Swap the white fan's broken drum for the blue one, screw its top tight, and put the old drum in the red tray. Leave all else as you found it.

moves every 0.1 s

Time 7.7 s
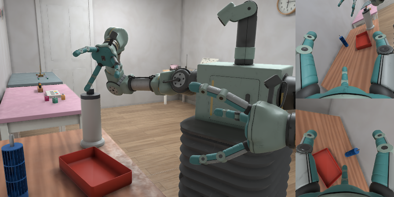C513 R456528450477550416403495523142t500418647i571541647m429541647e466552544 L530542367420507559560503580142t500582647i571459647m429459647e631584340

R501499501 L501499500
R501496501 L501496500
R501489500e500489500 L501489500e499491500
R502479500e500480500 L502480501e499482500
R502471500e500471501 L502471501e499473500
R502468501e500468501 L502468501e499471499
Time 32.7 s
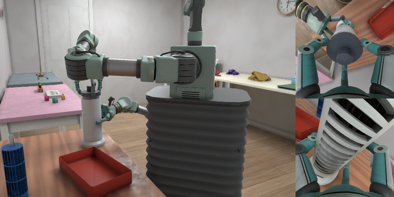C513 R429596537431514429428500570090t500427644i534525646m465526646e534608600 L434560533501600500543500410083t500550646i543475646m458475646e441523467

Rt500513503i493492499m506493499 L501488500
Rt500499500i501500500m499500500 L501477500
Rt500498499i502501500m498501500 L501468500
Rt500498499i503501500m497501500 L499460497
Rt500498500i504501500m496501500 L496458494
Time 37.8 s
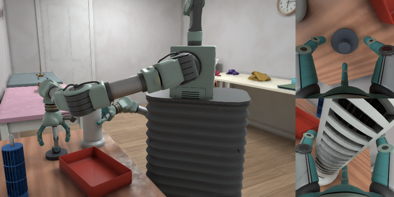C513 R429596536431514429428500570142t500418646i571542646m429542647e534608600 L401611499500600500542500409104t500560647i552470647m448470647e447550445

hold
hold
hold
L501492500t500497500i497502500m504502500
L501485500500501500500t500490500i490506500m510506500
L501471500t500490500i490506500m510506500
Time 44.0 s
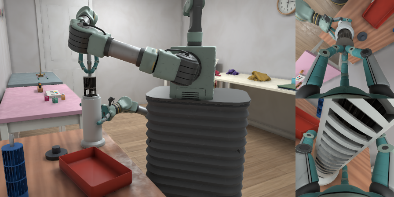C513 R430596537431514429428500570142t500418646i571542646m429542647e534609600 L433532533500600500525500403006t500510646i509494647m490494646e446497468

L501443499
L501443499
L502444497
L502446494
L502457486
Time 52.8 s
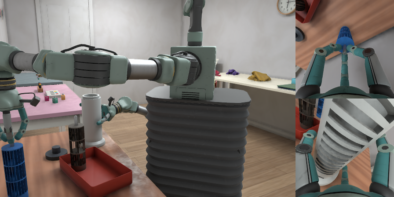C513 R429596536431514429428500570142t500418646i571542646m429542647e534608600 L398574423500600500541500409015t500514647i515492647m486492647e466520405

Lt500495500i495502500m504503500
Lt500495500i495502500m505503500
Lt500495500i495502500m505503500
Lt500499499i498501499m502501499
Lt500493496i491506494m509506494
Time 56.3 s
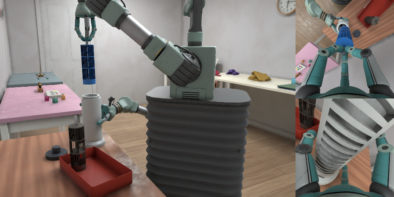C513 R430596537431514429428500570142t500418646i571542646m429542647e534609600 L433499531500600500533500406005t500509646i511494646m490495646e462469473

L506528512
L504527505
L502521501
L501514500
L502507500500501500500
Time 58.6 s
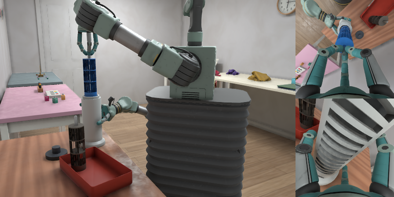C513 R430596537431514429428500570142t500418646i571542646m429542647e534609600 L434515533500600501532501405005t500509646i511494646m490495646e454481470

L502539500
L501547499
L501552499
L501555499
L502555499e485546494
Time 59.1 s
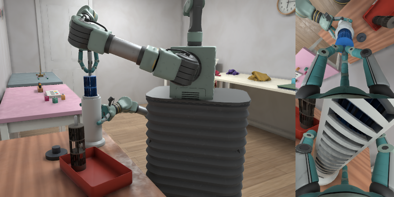C513 R429596537431514429428500570142t500418646i571542646m429542647e534609600 L434534533500600501532501405005t500509646i511494646m490495646e447496466

L502553500e487546496
L501549500e490542496
L501539500
L501529499
L502521499
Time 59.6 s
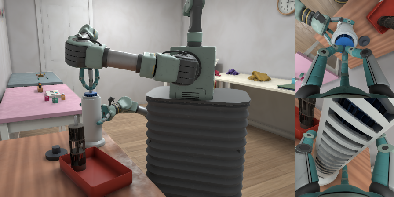C513 R429596537431514429428500570142t500418646i571542646m429542647e534609600 L434555533500600501532501405005t500509646i511494646m490495646e443512465

L502517499m520510487
L502514499
L502511499
L501506499
L501502499
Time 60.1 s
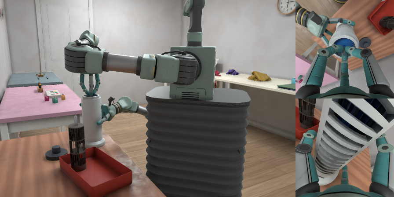C513 R429596537431514429428500570142t500418646i571542646m429542647e534609600 L434561532500600501532501405005t500509646i511494646m490494646e442516464

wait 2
Lt500493496i489506494m511505494
Lt500501500i499500500m501500500
L501499500500501500500t500502500i501499500m499499500
Lt500502500i502499500m498499500
L501494500t500503500i503498500m497498500
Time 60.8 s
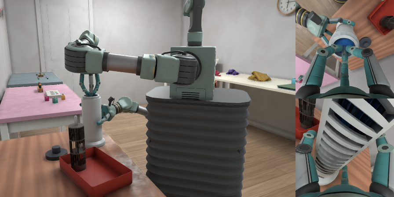C513 R430596537431514429428500570142t500418646i571542646m429542647e534609600 L434561532500600501532501405010t500512646i513493646m488493647e442516464

L501487499t500509500i507496500m493496500
L501473499t500517500i514492500m486492500
L500463498500499500500t500523500i520489500m481489500
L495459493500498500500t500527500i523486500m477487500
L487465485500497500500t500527500i525486500m476486500
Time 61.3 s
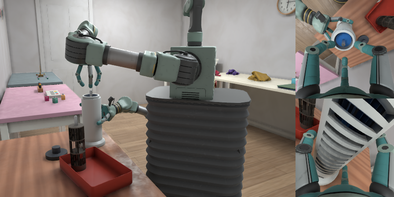C513 R430596537431514429428500570142t500418646i571542646m429542647e534609600 L433549531500600501533501406062t500540646i534480647m467481647e443509464

L477482475500496500500t500527500i524486500m476486500
L469500467500496500500i516491500
L464519461500496500500
L461530458500496500500
L462539459500496500500
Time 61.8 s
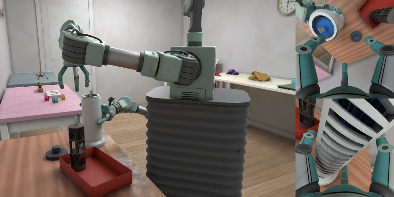C513 R429596537431514429428500570142t500418646i571542646m429542647e534609600 L420551519500600501538501407107t500562646i553469647m447469647e444508454

L464544461499496501500
L468549465499496501500
L472553469499496501500
L476557474500496500500
L480561478500496500500
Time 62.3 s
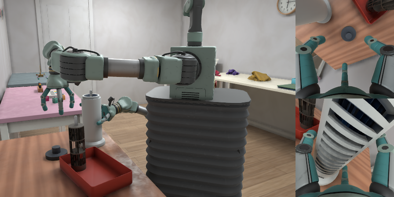C513 R429596536431514429428500570142t500418646i571542646m429542647e534609600 L406573504500600500543500410108t500562646i554469647m446469647e444522445

L485564483500496500500
L489564487499496500500
L494559492499496501500
L497551496
L500538499500498501500
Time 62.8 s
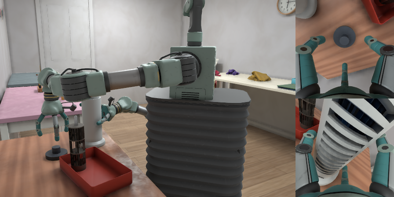C513 R429596536431514429428500570142t500418646i571542646m429542647e534609600 L401601498500600500548500412108t500562646i554469647m446469647e445538444

L501525500
L501512500
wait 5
L501498501
L501497501
hold
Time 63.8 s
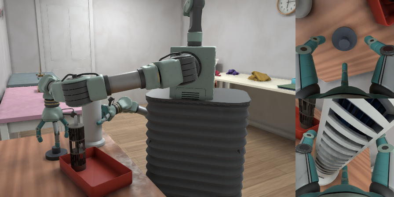C513 R429596536431514429428500570142t500418646i571542646m429542647e534609600 L400606498500600500549500413108t500562646i554469647m446469647e446542444

hold
L502498501
hold
hold
L501503500
L501509500
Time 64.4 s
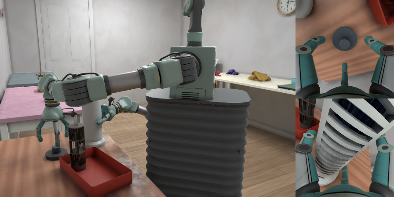C513 R429596536431514429428500570142t500418646i571542646m429542647e534609600 L401606499500600500549500413108t500562646i554469647m446469647e446542444

L502520500
L502527501
L503532501
L502531501
L502525500500500500500
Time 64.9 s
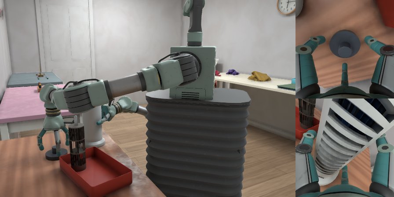C513 R429596536431514429428500570142t500418646i571542646m429542647e534609600 L401617499500600500549500413108t500562646i554469647m446469647e447549446

L501518500
hold
L501503500
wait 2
L501499500500499500500t500492500i496502500m504502500
hold
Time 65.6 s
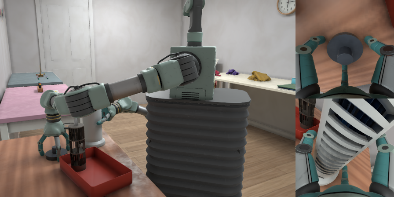C513 R429596536431514429428500570142t500418646i571542646m429542647e534609600 L401622499500600500549500413106t500561646i553469647m447469647e447551447

hold
L502499500500499500500t500498500i496502500m504502500
Li496502500m504502500
Li496502500m504502500
Lt500499500i496502500m504503500
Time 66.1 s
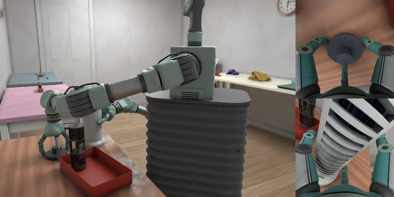C513 R429596536431514429428500570142t500418646i571542646m429542647e534609600 L401622499500600500550500414095t500555646i548472647m452472647e447552446

Lt500498500i496503500m504503500
L501499500500499500500t500497500i496503500m504503500
Lt500497500i496503500m504502500
L501494500t500496500i496502500m504502500
L501488500t500500501i498500500m501501500
L501475500t500487499i482510497m518511497
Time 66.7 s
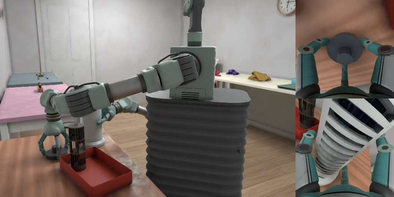C513 R429596536431514429428500570142t500418646i571542646m429542647e534609600 L401621499500600500551500414088t500553647i545474647m455474647e447551446

L501463501t500472495i465520490m535520490
L503450502500501500500t500462490i455526481m546526481
L504440504
L507434506i457525481m544526481
L509432508500501500500t500464490
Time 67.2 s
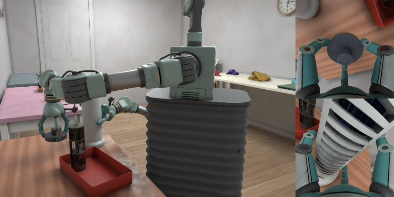C513 R429596536431514429428500570142t500418646i571542646m429542647e534609600 L402598500500600500550500414083t500551646i542476646m457475646e445539444

L512433511
L514434514500501500500
L517435518500501500500
L521437521
L524439524500501500500
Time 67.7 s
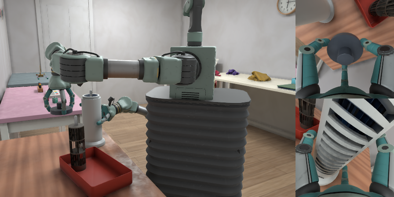C513 R429596536431514429428500570142t500418646i571542646m429542647e534609600 L407574506500600500549500413083t500551646i542476646m457475646e444523445

L526442527
L529444529500501500500
L531447532
L533450534500502500500
L535454536
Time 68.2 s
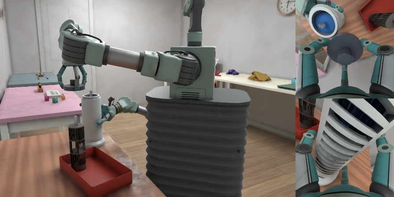C513 R429596537431514429428500570142t500418646i571542646m429542647e534609600 L421549520500600500548501412083t500551646i542476646m457475646e444508454

L535462535
L533473534
L528492528500501499500
L521509521
L513523512
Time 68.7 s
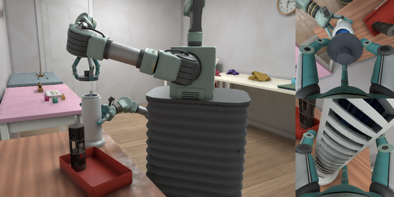C513 R430596537431514429428500570142t500418646i571542646m429542647e534609600 L433543532500600500546500411083t500550646i542476646m457475646e445502465

L507528506500501500500
L504525502
L502518500m543528481
hold
L501503499
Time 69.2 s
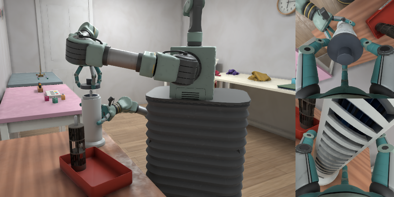C513 R429596537431514429428500570142t500418646i571542646m429542647e534609600 L434552533500600500546500411083t500551646i542476646m457475646e443510466

hold
L501499500
hold
Rt500505500i496497500m503497499
Rt500506500m504497499 L502500500
Ri496497500m503498500 L502503500
Rt500504500i496497500m504498500 L502507500
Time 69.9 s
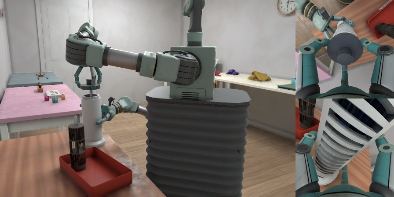C513 R430596537431514429428500570138t500423646i567539647m433539646e534609600 L434552533500600500546500411083t500551646i542476646m457475646e443510466

Rt500503500i496497500m505497500 L502510500
Rt500503500i496498500 L502512500
Rt500498500i496498500m504498500 L502512500
R501498500i496498500m504498500 L501511500
R501498501i496498500m504498500 L501510500
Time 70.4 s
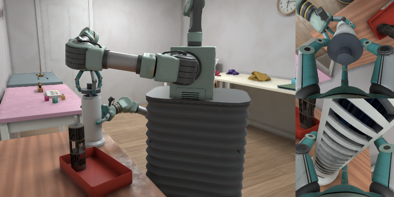C513 R430596537431514429428500570128t500424646i561535647m439535647e534609600 L434557533500600500546500411083t500551646i542476646m457475646e442514465

R502498502i496498500m504498500 L501510499
R502498502i496498500m504497500 L501508499
Ri496498500m504497500 L501507499
Ri496497500m504497500 L501505500
Ri496497500m504498500 L501503500
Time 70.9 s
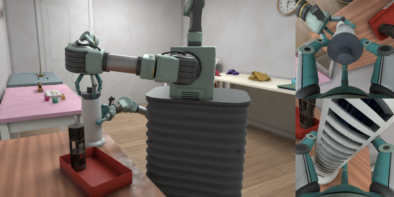C513 R430596537431514429428500570120t500423646i555532647m445531647e534609601 L434562533500600500546500411083t500551646i542476646m457475646e442517465

Ri496497500m505498500 L501500500500501500500
Ri496498500m505498500
Ri496498500m505497500 L501500500500502501500
Ri496498500m504497500 Li458526481
Ri496498500m504497500 L501500500501504501500
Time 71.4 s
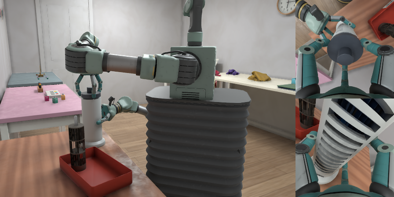C513 R430596537431514429428500570112t500423646i549528647m450529646e534609601 L434562533500600500544500410083t500551646i542475646m456475646e442517465

Ri496498500m504497500 L501500500501513500500
Ri496498500m504497500 L501500500500525500500
Ri496497500m505497500 L501500500500542500500
Ri496497500 L501500500500556500500
Ri501500500 L501500499501565500500
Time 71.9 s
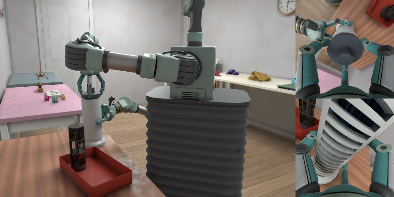C513 R430596537431514429428500570108t500422646i546527647m452529646e534609601 L434562533500600499513499401083t500551646i542476646m456476646e442514465

Ri501500500m500499500 L501500499501569500500
Rt500524502i483490498m517489499 L500500500500569500500
Rt500539500i465479490m534479492 L500500500500569500500i459526482e501493501
Rt500549496i454473480m547472482 L500500500500568500500
R500499501i458471481m542471482 L500500500500568500500
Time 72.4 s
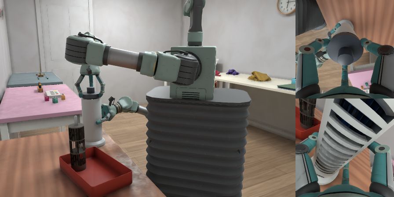C513 R430595537431514429428500570092t500428646i536527646m463528646e534608600 L434562533500600500418500443083t500551646i542476646m456475646e443509464

Ri466470483m533470485 L500500499500568500500
Ri470469484m527470486 L500500499500568500500
Ri471469484m526469486 L500500499500569500500
L500500499500569500500
Ri472468485m525469487 L500500499500569500500
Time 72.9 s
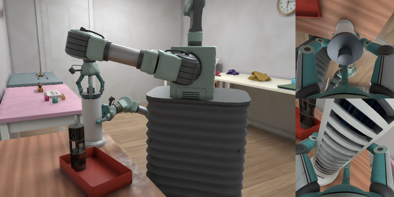C513 R430595537431514429428500570088t500429645i533527645m468528645e534608600 L434562533500600500408500539083t500551646i542476646m456475646e444504464

L500500499500568500500
L500500499500568500500
Ri473468485m524468487 L501500499500568500500
L501500499500568500500
Ri474467486m523468488 L501500499500568501500
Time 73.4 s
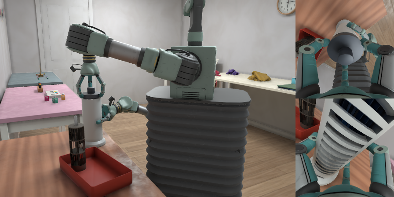C513 R430595537431514429428500570089t500428645i533526645m467527645e534608601 L434563533500600501484500599083t500551646i542476646m456476646e445500464

L501500499499569501500
Ri475467486m521468488 L501500499499569501500
L501500499499569500500
L501499499500568500500
Ri476467486m520468489 L501499498500568500500
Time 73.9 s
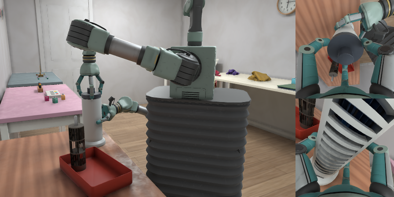C513 R430596537431514429428500570089t500427645i533526646m467527646e534608601 L434563534500600500568500573083t500552646i542477646m457476646e446497464

Rm519467489 L501499498500568501500
L502499498499569501500
Ri477466486m518467489 L502500498499567501500
L502500498499557500500
Ri478466486m516466489 L501500498500544500500
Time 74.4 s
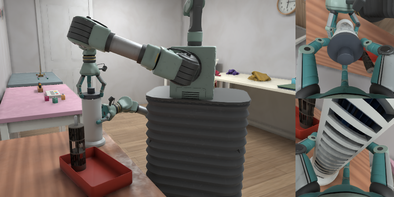C513 R430595537431514429429500570089t500427644i534525646m467527646e534608601 L434563534500600500597500475083t500551646i543477646m457475646e447495465

L501500498500527500500
hold
Ri479466487m514466490
hold
Lm542528482
Lt500472494i467520489m533522489
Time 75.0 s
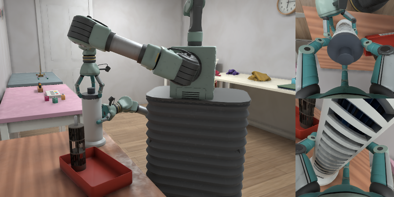C513 R430595538431514429428500570089t500426644i534525646m467526646e534608601 L434563534500600500588500452085t500552646i544476646m457475646e447494465

Lt500490499i488507498m512508498
Lt500501500i501500500m499500500
L500500498500498501500t500502500i501499500m498499500
L500500498500497501500t500503500i502499500m497499500
L500499498500496500500t500504500i502499500m496499500
L501499498500493500500t500508500i507495500m492496500
Rm513466490 L501499499500485500500t500506500i507493500m494496500
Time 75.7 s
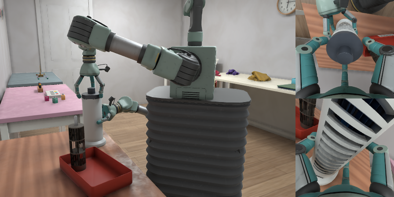C513 R430595537431514429428500570089t500426644i534524646m467526646e534608601 L434563533500600500590500457099t500559646i550473646m451472646e447494464

L501499500500474500500t500503500i505495500
L501498500500458500500i501498500
L501498500500445500500
L501499500500436500500
L501499499500433500500
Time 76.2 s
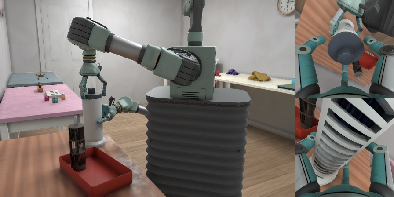C513 R430595537431514429428500570089t500425644i533524646m466525646e534608601 L434563533500600500599500516104t500560646i553469646m449470646e447495464

L501499499500432500500e497510500
L501499500500432500500
L501499500500432500500
L501498500500432500500
L501499500500432500500
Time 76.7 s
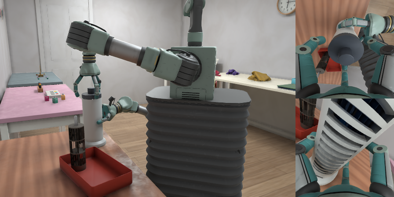C513 R430595537431514429428500570089t500425644i533524646m466525646e534609601 L434563533500600500531500595104t500560646i553469646m449470646e446499464

L501499500500432500500
L501499500500432500500
L501499499500431500500
L501499500500431500500
L501499500500432500500
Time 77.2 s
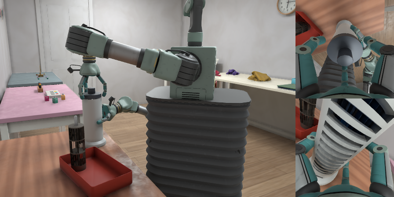C513 R430595537431514429428500570089t500425644i533524646m466525646e534609601 L434563533500600500444500583104t500560646i553469646m449470646e445502464

L500498500500432501500
Rt501549499i479467486 L501498500500432500500e496514502
L501499500500432500500
L501499500500432500500
L501499499500432500500
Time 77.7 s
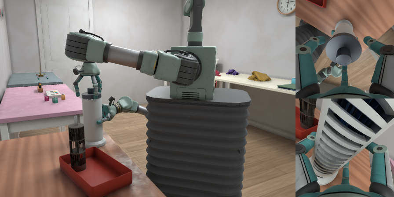C513 R430595537431514429428500570089t500425644i533524646m466525646e534608601 L434563533500600500401500487104t500560646i553469646m449470646e444507464

L501499500500434500500
L501499500500443500500
L501499500500455500500
L501499500500473500500
hold
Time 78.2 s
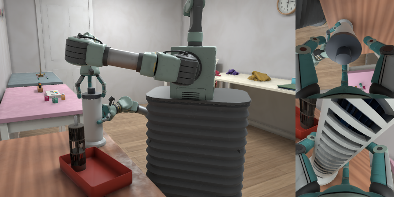C513 R430595537431514429428500570089t500425644i533524646m466525646e534608601 L434563533500600500431500427104t500560646i553469646m449470646e443510464

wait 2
L501499500500500500500
Lt500495500i496503500m504503500
Lt500494500i495503500m505503500
L502499500500501500500i495503500
Rt501550499i478467486m513467490 Li495503500m505503500
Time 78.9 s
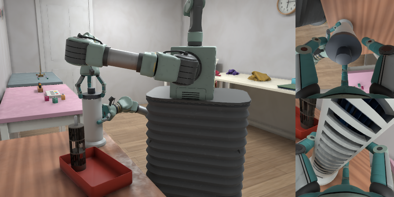C513 R430595537431514429428500570089t500425644i533524646m466525646e534608601 L434563533500600500433500426094t500555646i549472646m452472646e443511464

L502499500500502500500i495503500m505503500
L502498500500502500500t500499500i495503500
L502498500500504500500t500498500i500500501m501500500
L502499500500513500500t500496500
L501499500500524500500t500496500
